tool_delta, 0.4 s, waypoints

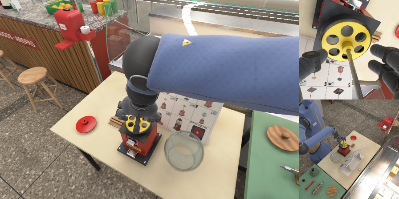R -58 478 349, -14 92 37, -97 -20 12, 71, tips 0 -48 177, 15 45 179, -15 46 179. Base. Camera 709, -2 74 68, 100 2 0

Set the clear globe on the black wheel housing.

R526470460501507486579t500456499i500544499m500544499 B500500500
